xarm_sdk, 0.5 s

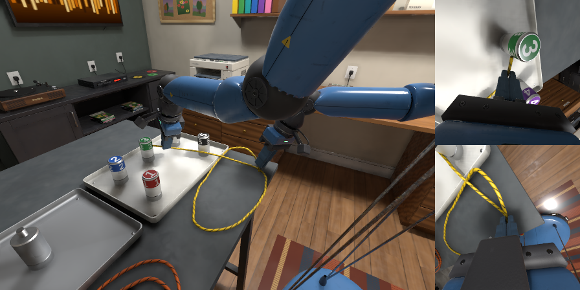R 395 42 848, 30 25 -92, -3 -96 -27, 5. L 645 243 870, 39 1 -92, 91 -17 38, 5. Base. Camera 56 482 1223, 68 -53 -50, -61 -79 0
right.set_servo_cartesian([395.4, 41.5, 848.5, -163.4, -16.4, -6.8])
right.set_gripper_position(43)
left.set_servo_cartesian([645.5, 242.9, 870.1, 157.3, -4.4, 81.4])
left.set_gripper_position(44)
base.move(0.0, 0.0, 0.0)

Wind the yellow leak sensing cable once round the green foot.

right.set_servo_cartesian([395.2, 41.3, 848.3, -163.5, -16.4, -6.7])
right.set_gripper_position(0)
left.set_servo_cartesian([645.6, 242.9, 870.9, 157.2, -4.5, 81.5])
left.set_gripper_position(4)
base.move(0.0, 0.1, 0.0)
